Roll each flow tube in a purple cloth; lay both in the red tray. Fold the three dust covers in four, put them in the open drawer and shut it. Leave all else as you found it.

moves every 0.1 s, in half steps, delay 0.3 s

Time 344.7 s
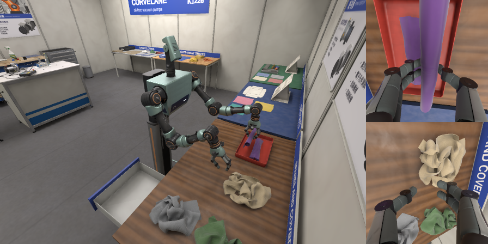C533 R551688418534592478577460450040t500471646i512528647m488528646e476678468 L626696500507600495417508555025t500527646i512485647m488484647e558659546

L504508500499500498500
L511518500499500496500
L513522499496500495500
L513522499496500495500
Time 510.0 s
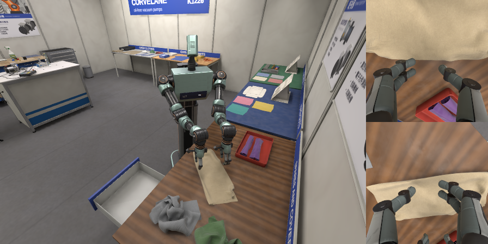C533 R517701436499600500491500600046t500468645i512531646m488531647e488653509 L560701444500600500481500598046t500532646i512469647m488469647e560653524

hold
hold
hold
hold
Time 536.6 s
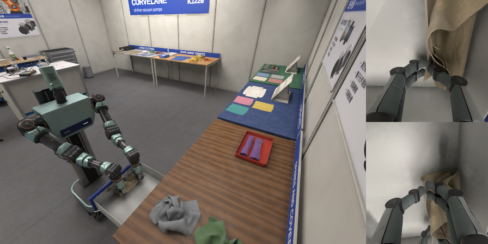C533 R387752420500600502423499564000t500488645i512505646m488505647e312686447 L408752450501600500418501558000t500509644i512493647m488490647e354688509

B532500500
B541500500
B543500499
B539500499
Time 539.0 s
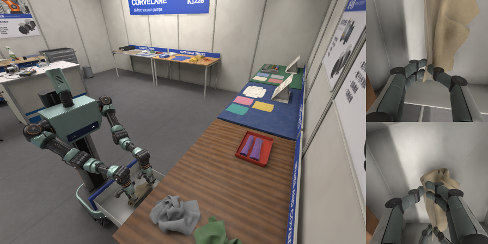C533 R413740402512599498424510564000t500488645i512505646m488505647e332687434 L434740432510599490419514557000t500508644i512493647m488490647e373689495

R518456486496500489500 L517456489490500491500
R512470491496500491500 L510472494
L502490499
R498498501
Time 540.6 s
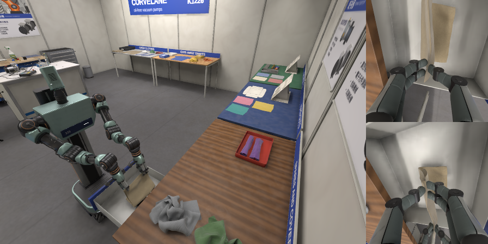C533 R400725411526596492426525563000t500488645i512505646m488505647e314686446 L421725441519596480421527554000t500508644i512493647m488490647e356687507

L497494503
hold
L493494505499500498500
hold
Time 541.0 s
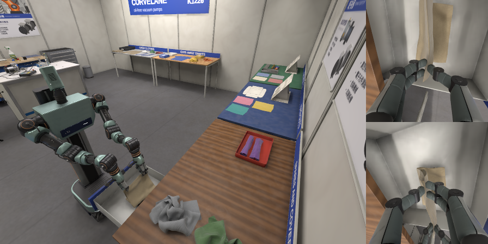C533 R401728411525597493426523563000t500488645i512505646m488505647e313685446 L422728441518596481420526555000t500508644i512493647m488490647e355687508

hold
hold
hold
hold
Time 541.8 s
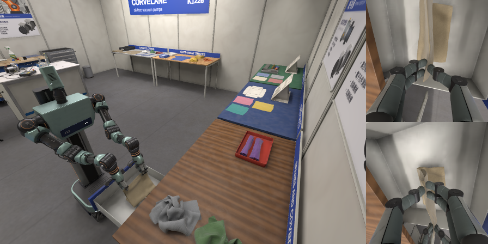C533 R400726411525597493426524563000t500488645i512505646m488505647e313686447 L421727441519596480421527554000t500508644i512493647m488490647e354687508

R521466483490500487500 L523466482490498487500
R523464482490500487500 L524466484490500487500
R524466484490502487500 L522468485490500487500
R522468485492502486500 L524466484490498487500
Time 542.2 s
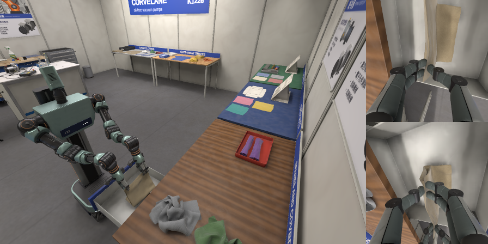C533 R403722409531594489429531563000t500488645i512505646m488505647e314685446 L424722439525594476422534553000t500508644i512493647m488490647e354686507

R521466483492502486500 L523466482490498487500
R522464481490502487500 L523466482490500487500
R521468483490500487500 L522468485492500486500t500477487
R522468485490500487500 L524466484492498486500
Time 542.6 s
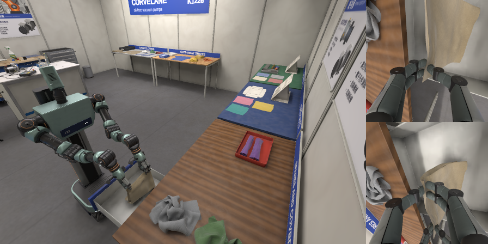C533 R409715405541590483433542561000t500488645i512505646m488505647e314683446 L430715435535589470426546549000t500508644i512493647m488490647e355684507

R521466483490502487500 L523466482490498487500
R523466482492502486500 L522466485490500487500
R520470486493502488500 L521470488491500488500
R512480491 L512480493
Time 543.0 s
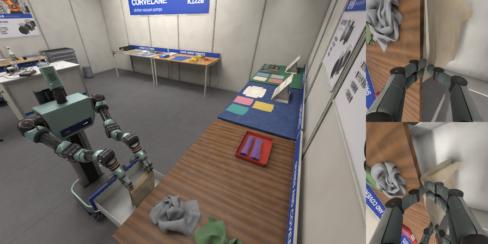C533 R415708400549584476438553558000t500488645i512505646m488505647e315680445 L436708430544583465431556546000t500508644i512493647m488490647e357681506

R502490499499500496500
L498496501499500498500
hold
hold
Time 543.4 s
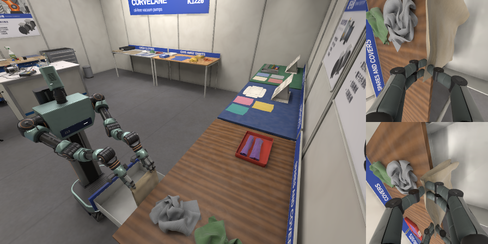C533 R420702397555579472443560556000t500488645i512505646m488505647e316677444 L441702427550577461435563542000t500508644i512493647m488490647e358679505

hold
R498498501
L497498503
hold
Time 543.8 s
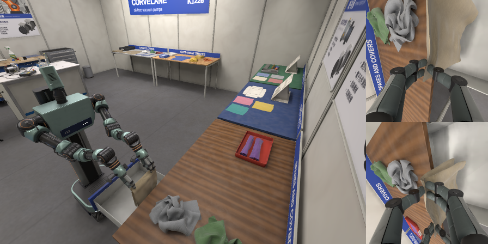C533 R420702397556578472443561556000t500488645i512505646m488505647e316678444 L441702427550577460435564542000t500508644i512493647m488490647e358679505

hold
R496510501 L497512503
R496524501501500502500 L497526503501500502500
R494532502 L497532503
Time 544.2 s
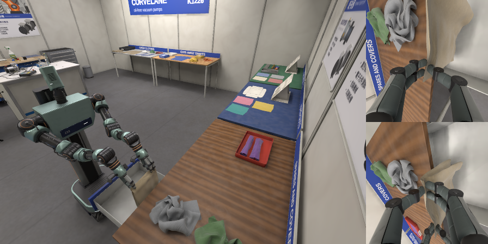C533 R420702397556578472443561556000t500488645i512505646m488505647e316678444 L441702427550577460435564542000t500508644i512493647m488490647e358679505

R493530505501500502500 L495528504503500501500
R483530511505500507500 L484528513505500507500
R471528518507498512500 L471528520507500512500
R466528522508498514500 L466528524510502513500
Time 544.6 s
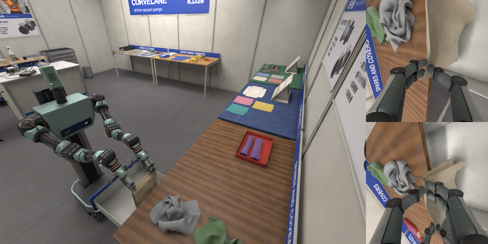C533 R419707397555579472443560556000t500488645i512505646m488505647e316679444 L441707427549577461435563542000t500508644i512493647m488490647e357681506

R466530524510500513500 L466528524510502513500
R466528522510500513500 L466530524510500513500
R466530522510498513500 L468530521510500513500
R469530521510498513500 L471532520510502513500
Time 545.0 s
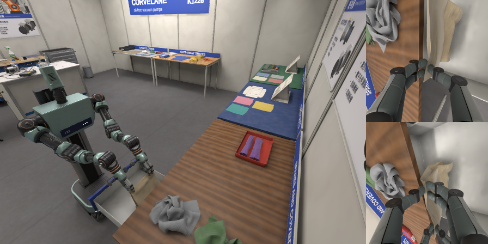C533 R414714400549584476438553558000t500488645i512505646m488505647e314683445 L436714430543583464431556546000t500508644i512493647m488490647e356684507

R472532517510500513500 L475530518509502512500
R476530516507500512500 L477530518509500512500
R478528515506498510500 L476530516506500510500
R485518510 L485518510505500507500
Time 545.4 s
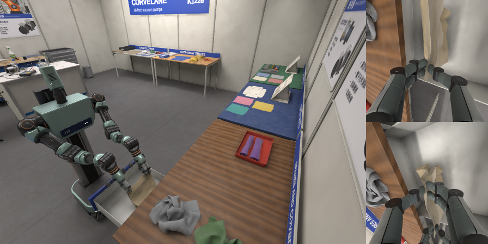C533 R407722405540590483433542561000t500488645i512505646m488505647e313686447 L429721435534589470426545550000t500508644i512493647m488490647e354687508

hold
hold
R498496501
hold
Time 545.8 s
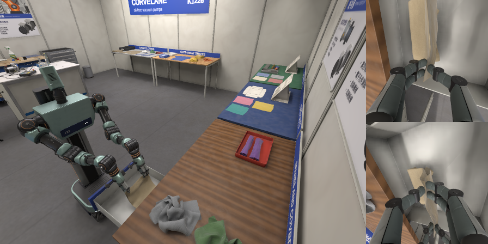C533 R403728408534593488429534562000t500488645i512505646m488505647e312688447 L424728438528593475423537552000t500508644i512493647m488490647e353689508

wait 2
R493482505504500505500 L493480505501500504500
R488464507505500509500 L488464509505502507500
R486458508505500509500 L487458510505502509500
R488460509505500509500 L487462510506500510500
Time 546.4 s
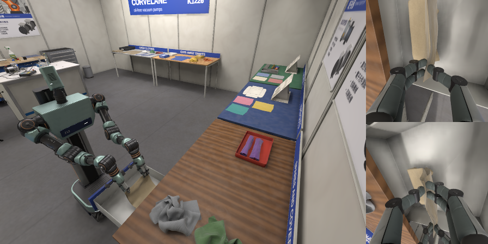C533 R403728408533593488429533562000t500488645i512505646m488505647e312688447 L424727438527593475423536552000t500508644i512493647m488490647e353688508

R488460507505500509500 L488460509505500509500
R486462508505498509500 L488462509505500509500
R483470511506498510500 L483470511506502510500
R478476515506500510500 L479478517508502510500
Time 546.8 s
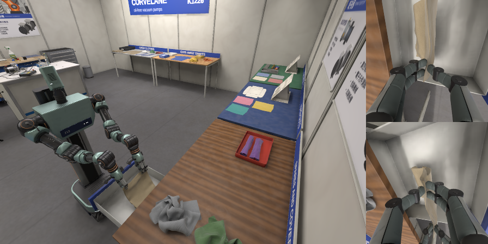C533 R401719410527596492427526564000t500488645i512505646m488505647e314684446 L422719440521596479421529554000t500508644i512493647m488490647e355685507

R476484516506500510500 L477482518507500508500
R478484515505500509500 L478484515505500509500
R486488508504500505500 L487490510
L495496504
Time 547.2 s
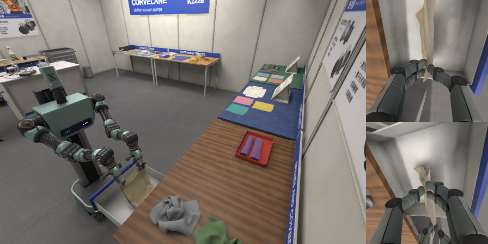C533 R397713412520598497425517564000t500488645i512505646m488505647e315680445 L418713442514598483420521556000t500508644i512493647m488490647e356682506

L496500501501500502500
hold
hold
hold
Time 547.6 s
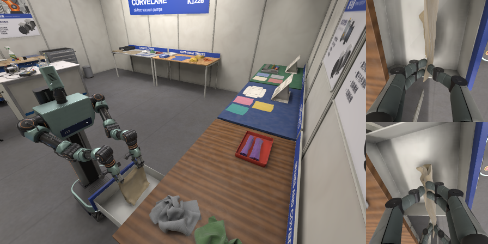C533 R395712414517599499425513564000t500488645i512505646m488505647e316680445 L416712444511598485419517556000t500508644i512493647m488490647e356681506

hold
L499498503
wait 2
R498514501499500498500 L501514502499500498500
R500530500499500496500 L502530499499500496500
R502536499496500495500 L502536499498500494500
R499534498 L500534500
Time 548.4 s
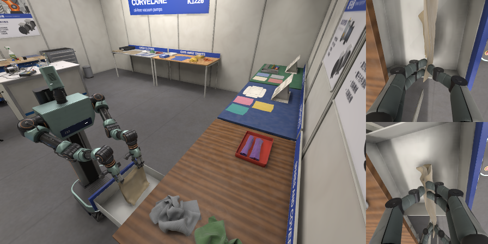C533 R395712414517599499425514564000t500488645i512505646m488505647e316680445 L416712444510598485419517556000t500508644i512493647m488490647e356681506

R498532501 L497532503
R495530504 L497528503
R493528505 L495528504
R493528505 L493528505
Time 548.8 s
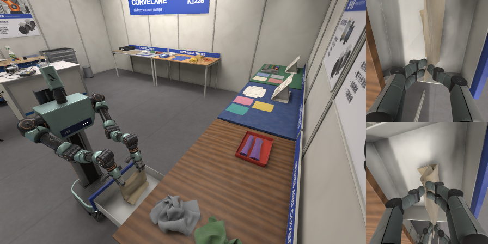C533 R395720413519598498425516564000t500488645i512505646m488505647e314684446 L416720443513598484420520556000t500508644i512493647m488490647e355685507

R493528503501500502500 L493528505501500502500
R493526503 L493526505
R490528506503500503500 L492528507501500504500
R487530510505500507500 L487530510505500507500
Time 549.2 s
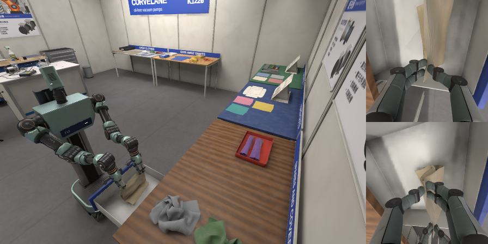C533 R394727414519598498425516564000t500488645i512505646m488505647e312687447 L415727444513598484419519556000t500508644i512493647m488490647e353688508

R485532510505500509500 L485532510505500509500
R486528508505500507500 L487528510505502507500
R491516505 L490518508
hold
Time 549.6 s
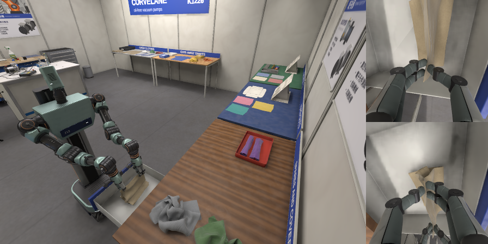C533 R392734415515599500424511564000t500488645i512505646m488504647e311689447 L414734445509599487419515556000t500508644i512493647m488490647e353689509

R496498501
L498496501
R498494501 L500494500
R505478496499500496500 L505478496497500497500
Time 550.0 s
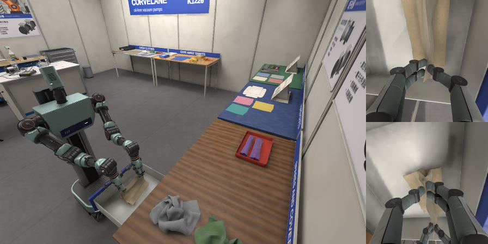C533 R391738416513599502424509565000t500488645i512505646m488505647e311689447 L412738446506599488419512557000t500508644i512493647m488490647e352690509

R513462490497500493500 L512462493493498494500
R515454490496500491500 L515454490493498494500
R515454488496500491500 L515454490493500494500
R515454490496502491500 L517454489493500492500
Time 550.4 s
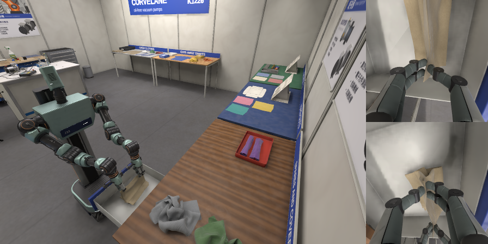C533 R392735416515599501424511564000t500488645i512505646m488504647e311689447 L413735445508599486419514557000t500508644i512493647m488490647e353690509

R517454489495502491500 L517454489493498492500
R517456489495500491500 L516456492493498492500
R515456490496500491500 L516454492493500492500
R515454488496502489500 L515454490493500492500
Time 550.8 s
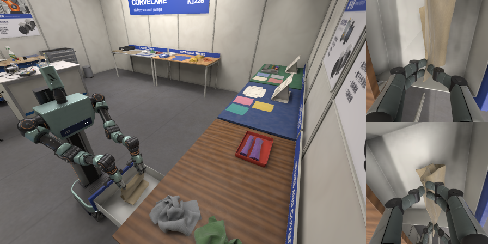C533 R396725413522598498426517565000t500488645i512505646m488505647e312686446 L417725443513597481419522555000t500508644i512493647m488490647e354687508

R515456488496502489500 L517458489493500492500
R520464486492502486500 L522464485490498487500
R527472481489502483500 L526472484487498484500
R529476480488502479500 L528476483486498482500
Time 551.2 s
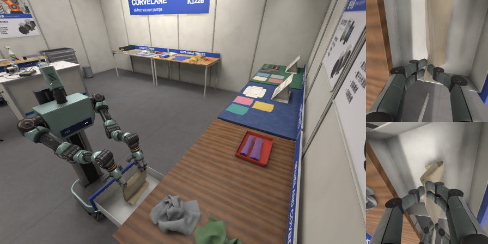C533 R400716410529596495428525564000t500488645i512505646m488505647e314683445 L421716440519595476421529553000t500508644i512493647m488490647e356685507

R529474480488502479500 L529476480486496480500
R529476480488502479500 L529476480486496480500
R529476480488504479500 L529476480486498480500
R529478482488504479500 L529476482486498480500
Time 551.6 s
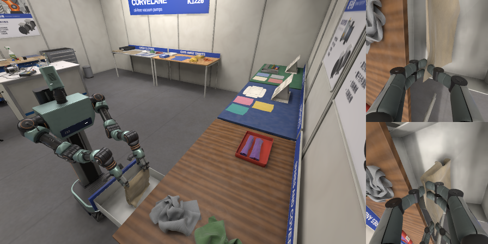C533 R407710406541590487433540563000t500488645i512505646m488505647e314683445 L428710436531590468424544549000t500508644i512493647m488490647e356684507

R529476480488502479500 L529478482486498482500
R529476480488502479500 L529476480486498482500
R525478482488502481500 L528478483486498482500
R513486490491502488500 L515486490491498488500
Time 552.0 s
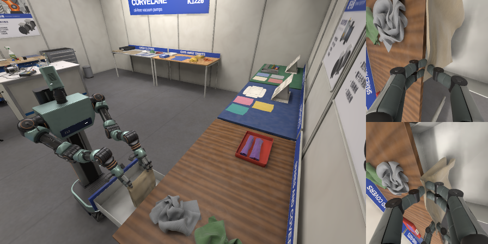C533 R414705401554581478442555560000t500488645i512505646m488505647e314683445 L435705431544580460431559542000t500508644i512493647m488490647e355684507

R503494497 L504494499
L499496503499500498500
hold
R496498501
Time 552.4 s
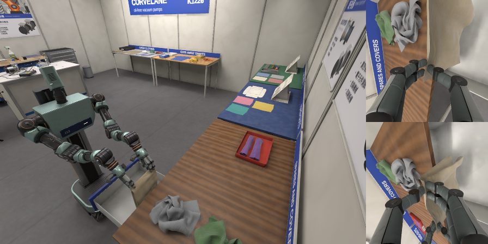C533 R419702397562573471449565556000t500488645i512505646m488505647e314683446 L440702427552572455437568536000t500508644i512493647m488490647e356684507

B503500500
B511500500
B519500500
B518500500
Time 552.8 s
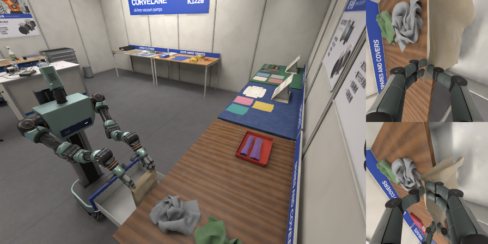C533 R419702397562573471449565556000t500488645i512505646m488505647e314683446 L440701427553572454437569536000t500508644i512493647m488490647e355684507

hold
L493492505
hold
hold
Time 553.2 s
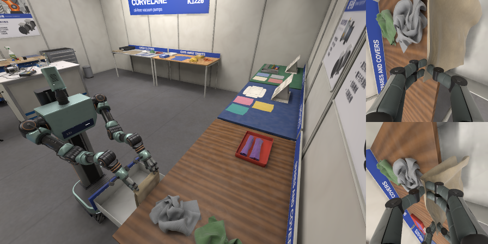C533 R426703393561574472449565556000t500488645i512505646m488505647e319683442 L447703423552572455437568536000t500508644i512493647m488490647e361684503

hold
hold
hold
hold
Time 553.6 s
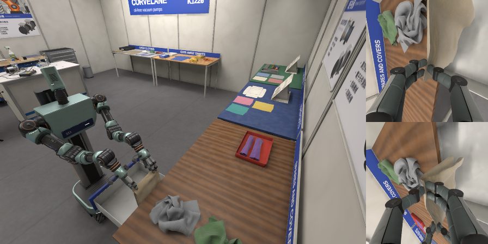C533 R424701394562573471449565556000t500488645i512505646m488505647e319684442 L445701424553572454437569536000t500508644i512493647m488490647e360685503

hold
hold
hold
hold
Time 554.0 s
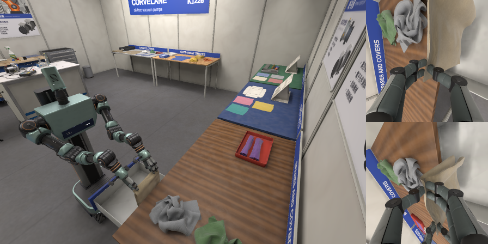C533 R424701394562573471449565556000t500488645i512505646m488505647e319683442 L446701424552572454437569536000t500508644i512493647m488490647e361684503

hold
hold
hold
hold
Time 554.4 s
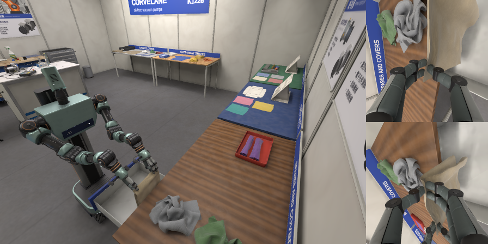C533 R425702394562573471449565556000t500488645i512505646m488505647e319683442 L446702424552572454437569536000t500508644i512493647m488490647e361684503

hold
hold
hold
R498510501 L499510503
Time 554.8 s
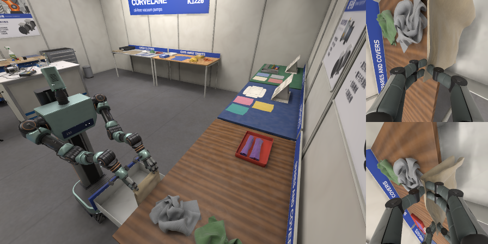C533 R424702394562573471449565556000t500488645i512505646m488505647e319683442 L446701424552572454437569536000t500508644i512493647m488490647e361684503

R498524501 L499526503
R498532501 L499532503
R494530502 L497530503501500502500
R485518510505500507500 L485520510505500507500
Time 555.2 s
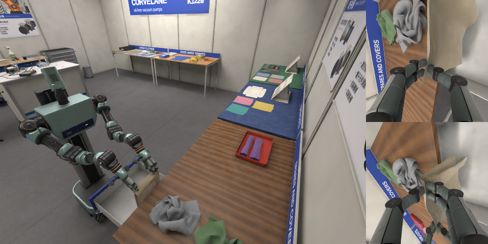C533 R425703394562573471449565556000t500488645i512505646m488505647e319684442 L446703424552572454437569536000t500508644i512493647m488490647e360685504

R473510519510498513500 L473510519509500512500
R468504521510498515500 L468506521510502515500
R466506522511498517500 L466506522511504517500
R468506521513498516500 L468508523511502517500
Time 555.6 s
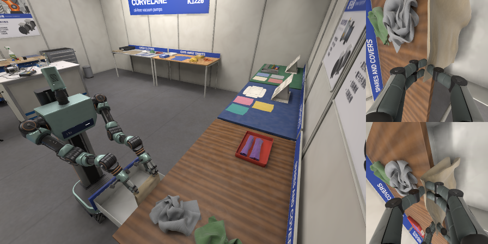C533 R423709395559576473446562558000t500488645i512505646m488505647e318686443 L444709425550575456435566538000t500508644i512493647m488490647e360687504

R468508521512498515500 L468508523511502517500
R469514521510498515500 L469514521510502515500
R469518521510498513500 L471518520510502513500
R471522520510498513500 L471522520510502513500
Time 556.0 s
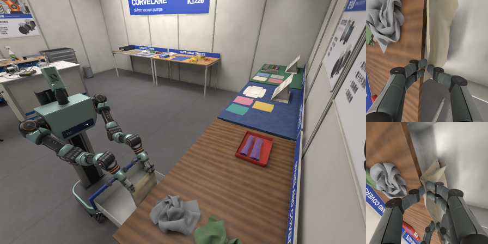C533 R416712400550585481439550562000t500488645i512505646m488505647e318686443 L437712430539584462428554544000t500508644i512493647m488490647e359688504

R471524520510498513500 L471522520510502513500
R471528518508498516500 L469526521510502515500
R469532519509496518500 L469532521512502515500
R469534521509496518500 L469536521513502516500
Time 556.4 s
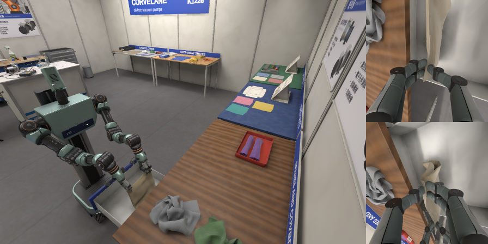C533 R409716404541591488433538564000t500488645i512505646m488504647e317688444 L430716434529590468423542548000t500508644i512493647m488490647e358689505

R472532517508498516500 L472532517512502515500
R483518511506500510500 L484518513507502508500
R491504505 L491504505503502503500
hold
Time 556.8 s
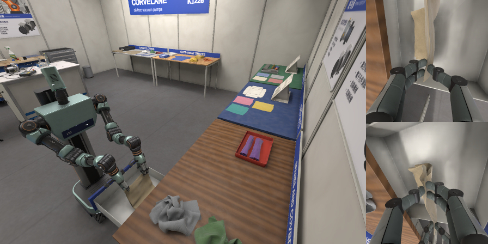C533 R403724408529596495428525564000t500488645i512505646m488504647e316689444 L424724438518595475420529553000t500508644i512493647m488490647e357690505

hold
hold
hold
hold
